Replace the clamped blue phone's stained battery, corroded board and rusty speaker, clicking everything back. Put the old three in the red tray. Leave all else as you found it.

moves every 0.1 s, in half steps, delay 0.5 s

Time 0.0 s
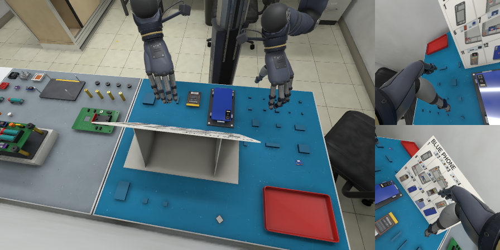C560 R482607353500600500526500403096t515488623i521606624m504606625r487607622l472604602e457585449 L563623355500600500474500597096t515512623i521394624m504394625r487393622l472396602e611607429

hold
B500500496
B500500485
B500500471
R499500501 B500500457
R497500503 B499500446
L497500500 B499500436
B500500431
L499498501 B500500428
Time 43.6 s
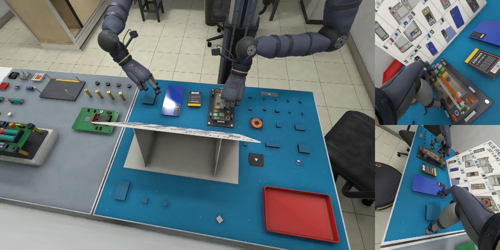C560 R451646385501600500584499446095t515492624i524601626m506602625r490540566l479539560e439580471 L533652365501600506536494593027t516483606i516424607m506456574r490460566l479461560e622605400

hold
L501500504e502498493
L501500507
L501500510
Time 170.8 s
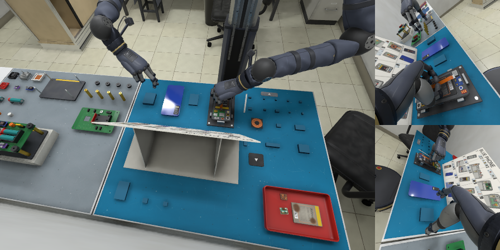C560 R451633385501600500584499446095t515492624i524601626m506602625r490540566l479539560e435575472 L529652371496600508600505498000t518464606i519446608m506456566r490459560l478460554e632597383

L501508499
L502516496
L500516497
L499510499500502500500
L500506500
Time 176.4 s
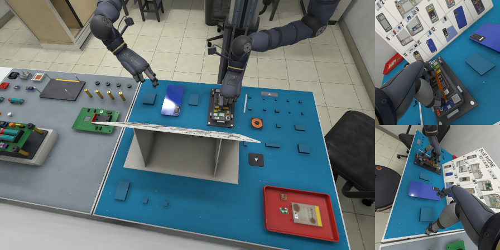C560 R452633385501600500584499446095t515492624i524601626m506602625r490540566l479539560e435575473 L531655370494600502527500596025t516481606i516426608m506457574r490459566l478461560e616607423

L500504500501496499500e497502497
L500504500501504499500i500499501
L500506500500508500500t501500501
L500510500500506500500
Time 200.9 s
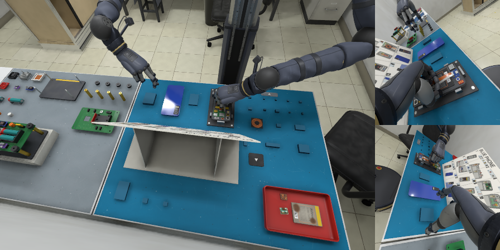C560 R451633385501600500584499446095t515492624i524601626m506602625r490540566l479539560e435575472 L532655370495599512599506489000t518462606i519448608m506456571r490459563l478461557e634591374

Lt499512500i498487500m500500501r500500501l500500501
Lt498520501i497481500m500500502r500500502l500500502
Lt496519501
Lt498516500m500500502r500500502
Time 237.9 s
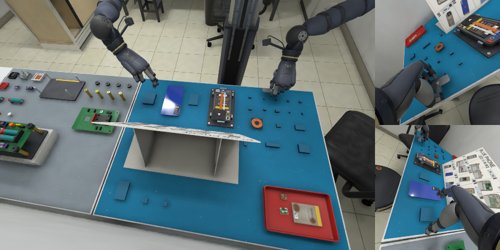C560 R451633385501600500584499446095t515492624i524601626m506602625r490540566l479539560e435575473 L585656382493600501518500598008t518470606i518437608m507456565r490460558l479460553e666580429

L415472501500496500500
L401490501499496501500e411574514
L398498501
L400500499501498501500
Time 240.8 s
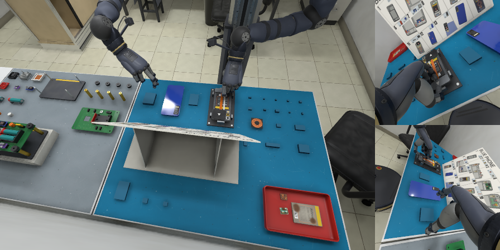C560 R451633385501600500584499446095t515492624i524601626m506602625r490540566l479539560e435575473 L534655384490599501515501599009t518470606i518437608m507455563r490458556l478458551e620606433

Lt500503500i500497500r500501500
Lt500503500i500496500
Lm500501505r500500503l500502504
Lm500502507r500501503l500501503
Lm500502507r500501507l501502506
Lm500500506
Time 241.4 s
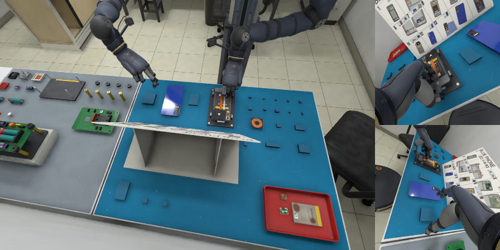C560 R451633385501600500584499446095t515492624i524601626m506602625r490540566l479539560e435575473 L534655384490599501515501599009t518470606i518437608m507455563r490458556l478458551e620606433

L500496500m500500505r500500503l500500503
L500494500r500500502l500500502
L500494500r500500502l500500502
L500496500
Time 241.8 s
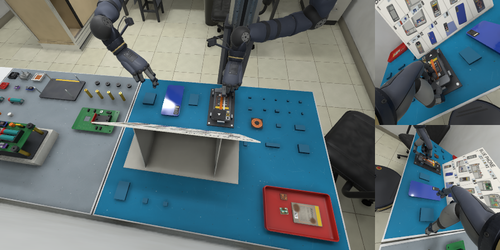C560 R451633385501600500584499446095t515492624i524601626m506602625r490540566l479539560e435575473 L533655384490599501515501599014t518473606i518433608m507456565r490459557l478459553e620606433

Lr500500502
hold
hold
L500500500499500496500t499492500i500506499
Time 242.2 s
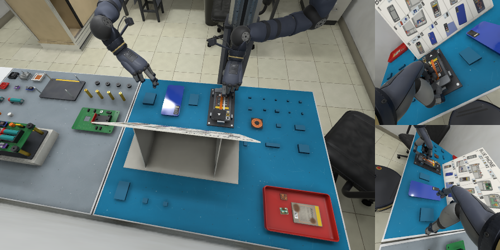C560 R451633385501600500584499446095t515492624i524601626m506602625r490540566l479539560e435575473 L533654384490599501515501599013t518473606i518433608m507457574r490460563l478460557e620606433

L501500501499498493500t499490500
Lt500493500
L500500500501500499500t501500500i501505500
L500504500
L500510500t500501500
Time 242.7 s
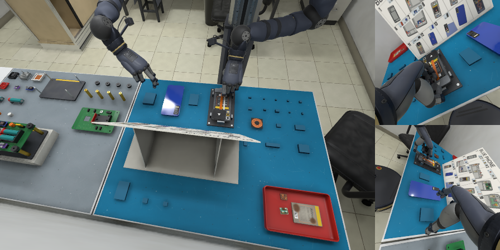C560 R451633385501600500584499446095t515492624i524601626m506602625r490540566l479539560e435575473 L533654384490599501515501599013t518473606i518433608m507457574r490460566l478460559e620606433

L500514500t500498500i500502500
L500518500t500496500
L501524501t501493497i501508497m500500499r500500499
L501528501t502485492i503515492m500500497r500500497l500500498
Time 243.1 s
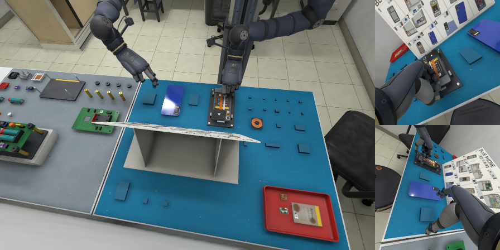C560 R451633385501600500584499446095t515492624i524601626m506602625r490540566l479539560e435575473 L534654384493600501515500599002t518465606i518439608m507457574r490460566l478460559e618606434

L501526501t503481489i504518489l501500497
L503520506t502486493i503514493m500500497r500500497
L501508507t502489495i502511496m500500497r500500497l501499498e503500494
L503496506t501491496i501509497m500500497r500500497l501500498
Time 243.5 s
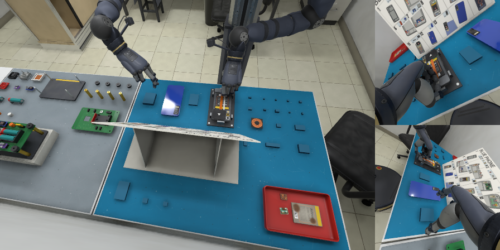C560 R452633385501600500584499446095t515492624i524601626m506602625r490540566l479539560e435575472 L533655384492600500515501599000t518465605i519443606m507457574r490460566l478460559e618606434

L503496506t501493497i501507498m500500497r500500497l500500498
Lt500495498i500503499m500500497r500500497l500500498
Lt499504503i498494503m499500506r500500505l500501505
Lt500504502
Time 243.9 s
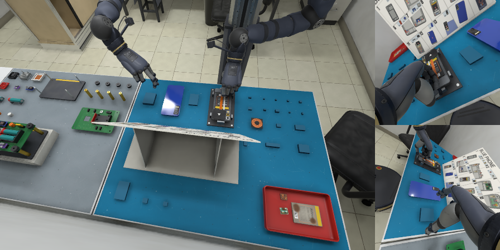C560 R452633385501600500584499446095t515492624i524601626m506602625r490540566l479539560e435575472 L533656383492600500515501599000t518459602i520448603m507457571r490460562l479460556e618606433

hold
Li499497502
L500500500t500503501i499496501r500500501
L501482499t500512502i498487501
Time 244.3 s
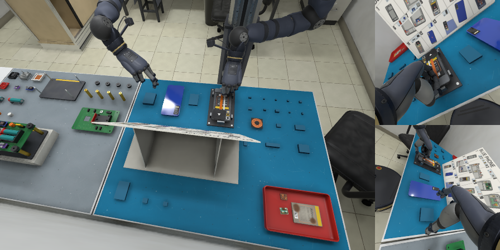C560 R451633385501600500584499446095t515492624i524601626m506602625r490540566l479539560e435575472 L534656384493600501515500599000t518460604i520449605m507457567r490460559l479460554e618606433

L503456497500502500500t499519500i497476499
L506448492500514500500t497517500i498481499
L513458485500528500500t498511500i499490499
L522474474500536500500i500499500
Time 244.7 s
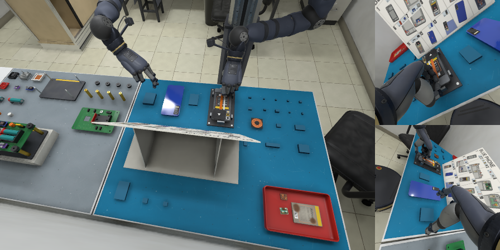C560 R451633385501600500584499446095t515492624i524601626m506602625r490540566l479539560e435575473 L534655384493600501515500599000t518463606i519444607m506457574r490460565l479461560e618606433

L526488467501538501500
L528496465503538500500e561488428
L528498465503538500500
L528498465501538501500
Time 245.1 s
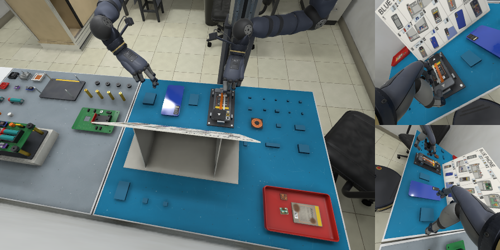C560 R451633385501600500584499446095t515492624i524601626m506602625r490540566l479539560e435575472 L535647383493600501522500598027t516481607i516422607m506457574r491460566l479461560e620606432

L529500464501538501500
L529500464501538501500
L529500464503538500500
L528500465503538500500
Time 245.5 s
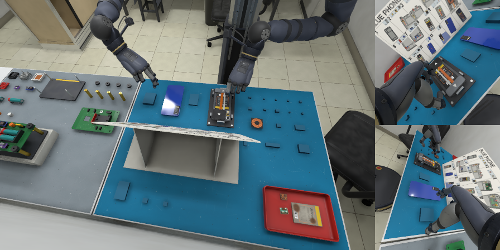C560 R452633385501600500584499446095t515492624i524601626m506602625r490540566l479539560e435575472 L539644377494600504546499589029t516484607i516422607m506457574r491460566l479461560e631604419

L528500465501538501500
L528502465501538501500
L528500465503538500500
L528500465503538500500
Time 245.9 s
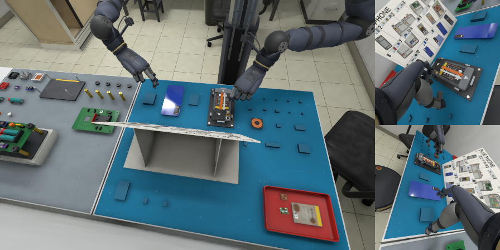C560 R451633385501600500584499446095t515492624i524601626m506602625r490540566l479539560e435575473 L545644369495600506569499572029t516484607i516423607m506457574r491460566l479461560e643598404

L530500465501538501500
L530500465501538501500
L528500465501538499500
L526502467501538499500
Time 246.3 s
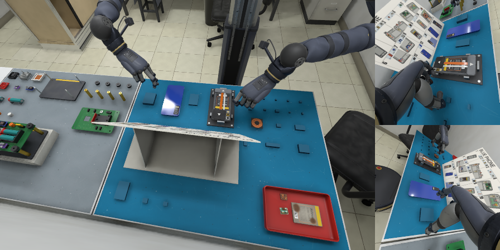C560 R451633385501600500584499446095t515492624i524601626m506602625r490540566l479539560e435575473 L552644360498600508589498546029t516484607i516423607m506457574r491460566l479461560e651588389

L528506468503538500500
L523518472501538501500
L517532478501536501500
L512542486501524501500
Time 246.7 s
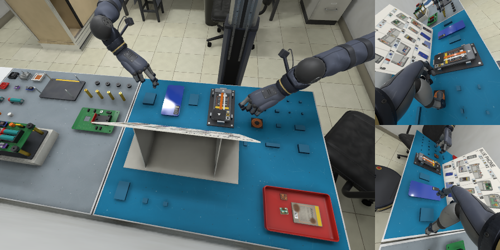C560 R452633385501600500584499446095t515492624i524601626m506602625r490540566l479539560e435575473 L558644352500600509598498518029t516484607i516423607m506457574r491460566l479461560e655577377

L503546494
L500534500
L500514503
L501502501499500499500
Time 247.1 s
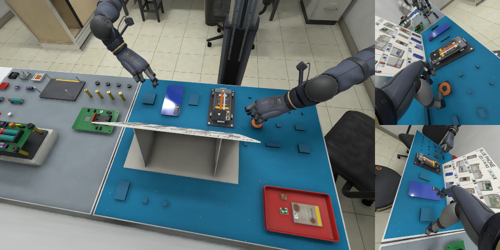C560 R451633385501600500584499446095t515492624i524601626m506602625r490540566l479539560e435575473 L563646346502600510600498493029t516484607i516423607m506457574r491460566l479461560e654573370

hold
hold
hold
hold
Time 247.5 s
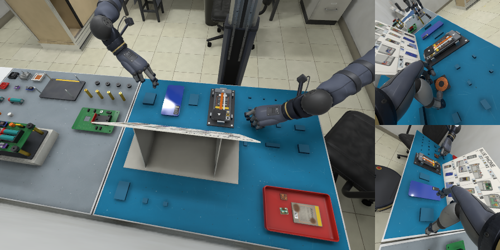C560 R451633385501600500584499446095t515492624i524601626m506602625r490540566l479539560e435575473 L564655344503599510598499483029t516484607i516423607m506457574r491460566l479461560e649577369

L497514500
L496526501500500503500
L496526501
L497516500
L500508500
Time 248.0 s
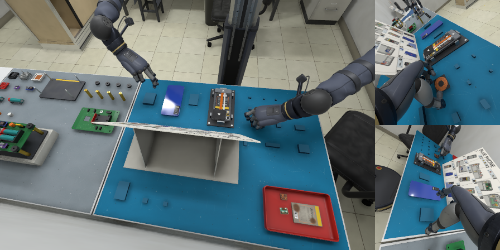C560 R451633385501600500584499446095t515492624i524601626m506602625r490540566l479539560e435575472 L565655344503599510598498483029t516484607i516423607m506457574r491460566l479461560e649577369

hold
hold
hold
Lt501494499i500505500
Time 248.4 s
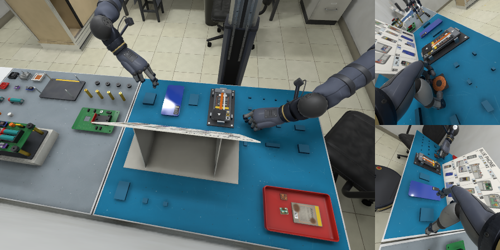C560 R451633385501600500584499446095t515492624i524601626m506602625r490540566l479539560e435575472 L564660344502599510598500483029t516484607i516423607m506457574r491460566l479461560e647579369

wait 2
Lt500501500i500501500
Lt500498499i500503499m500500499r500499499l500500499
Lt500497499i501504499m501500497r500500497l500500497
L500498500
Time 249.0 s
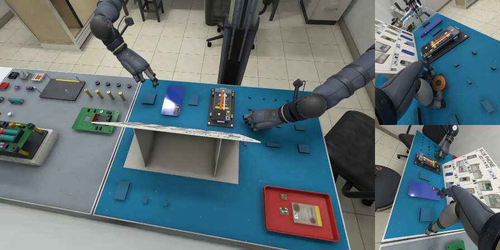C560 R451633385501600500584499446095t515492624i524601626m506602625r490540566l479539560e435575472 L564660344502599510598500483028t516483607i516423607m506457574r491460566l479461560e647579370

L499494501t500496499m500500497r500500497
L500488500t500495499i500505499m500500497r500500497l501499497
L501480501m500500497
L501476501m500500497r499500497
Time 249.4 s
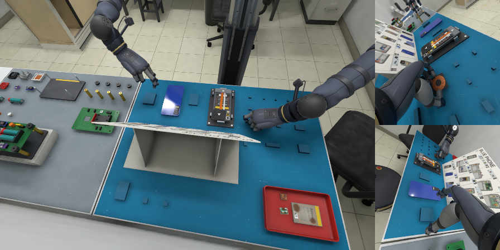C560 R451633385501600500584499446095t515492624i524601626m506602625r490540566l479539560e435575472 L564660344502599510598500483025t516481607i516426607m506457574r491460566l479461560e647579370

L500478500m500500497r499500497l500500498
L500484500
Lm500500497r500499498l500500498
hold
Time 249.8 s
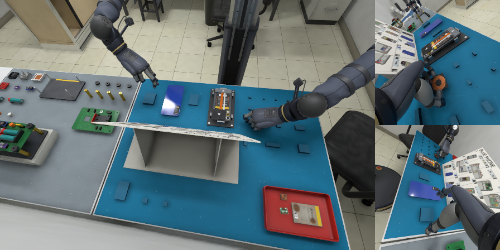C560 R451633385501600500584499446095t515492624i524601626m506602625r490540566l479539560e435575472 L564659345502600510598500483024t516481606i517426607m506457570r491460562l479461556e648579370

hold
L497478500m500499498r500499499l500499499
L491456505
L470454521500498500500
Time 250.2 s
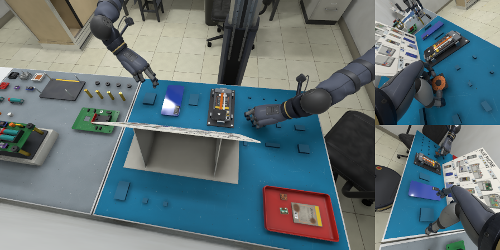C560 R451633385501600500584499446095t515492624i524601626m506602625r490540566l479539560e435575472 L564655345502600510598499483024t516481607i516426608m506457567r490460559l479460554e649577369

L444466540503498500500m500499499r500499499l500499499e485502487
L428482552504498499500
L421494556504498499500
L420500558504498499500
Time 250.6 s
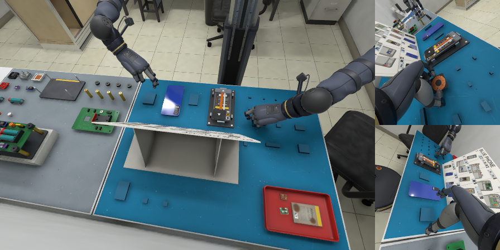C560 R451633385501600500584499446095t515492624i524601626m506602625r490540566l479539560e435575472 L564652345502599510598500483024t516481607i516426608m506456564r490459557l479460552e650576369

L422502558503498500500
L427508554503498500500
L435516548503498500500
L460528530
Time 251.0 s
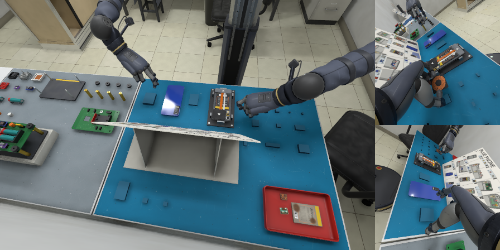C560 R452633385501600500584499446095t515492624i524601626m506602625r490540566l479539560e435575472 L553645352502599511599499484025t516481607i516426608m506455562r490458556l478459551e647576367

L484534512
L499522501
hold
hold
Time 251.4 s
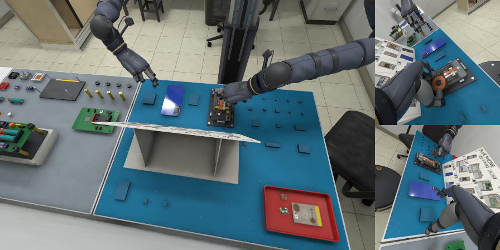C560 R451633385501600500584499446095t515492624i524601626m506602625r490540566l479539560e435575472 L538645364503599514599499485025t516481607i516426608m506455562r490458556l478458551e635584367

L500500500
hold
hold
hold
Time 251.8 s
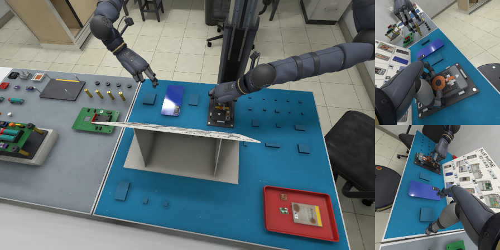C560 R451633385501600500584499446095t515492624i524601626m506602625r490540566l479539560e435575472 L531651369503599515599499486025t516481607i516426608m506455562r490458556l478458551e630588368

L500510500
L500520500
L499518501
L500510500
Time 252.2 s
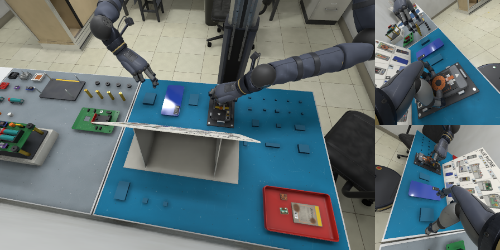C560 R451633385501600500584499446095t515492624i524601626m506602625r490540566l479539560e435575472 L531652369503599515599499486025t516481607i516426608m506455562r490458556l478458551e630588368

L500504500
hold
hold
Lt500498500i500503499
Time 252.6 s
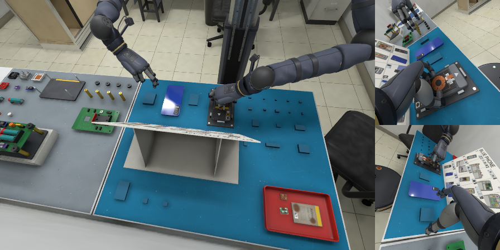C560 R451633385501600500584499446095t515492624i524601626m506602625r490540566l479539560e435575472 L531654369503599515599499486025t516481607i516426608m506455562r490458556l478458551e629589369

Lt500499500i500501500
Lt500501500i500498500
Lt499503501i499497500
hold
Lt499502500i500497500m500500501
hold
Li500499500
